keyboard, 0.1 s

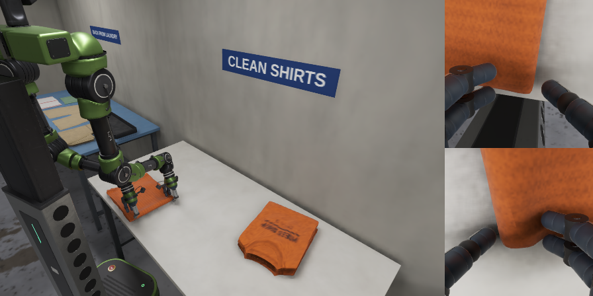R -300 995 1185, -10 99 11, -67 -15 72, 40, tips 0 -29 146, 12 28 147, -12 28 147. L -467 962 1020, -10 99 11, 67 15 -73, 40, tips 0 29 145, 12 -28 147, -12 -28 147. Base. Camera 1017, 0 50 87, 100 1 0

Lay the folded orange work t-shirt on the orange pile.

L> f6
